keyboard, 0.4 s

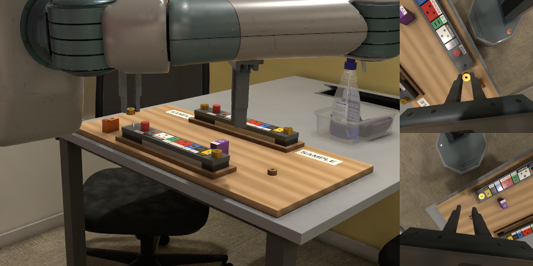R 91 333 1143, 0 100 0, -11 0 99, 34. L -180 395 1448, 0 100 0, -93 0 -38, 23. Camera 497, 1 30 95, 100 -2 0

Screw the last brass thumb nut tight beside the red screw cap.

L> d1 f4 s6 q4 x6
